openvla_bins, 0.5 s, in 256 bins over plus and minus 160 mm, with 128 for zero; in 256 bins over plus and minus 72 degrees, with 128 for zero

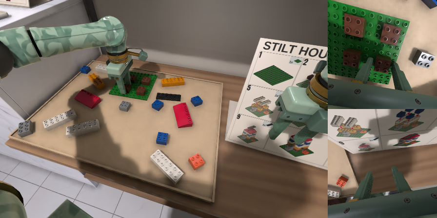R 281 61 362, 0 67 74, 97 18 -16, 43. L -152 -89 626, 0 67 74, -23 73 -65, 43. Base. Head 27 48. Camera 441, 0 -67 -74

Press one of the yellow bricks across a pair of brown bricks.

128 128 128 128 128 128 100 108 105 114 128 136 137 100 128 128 128 128 128
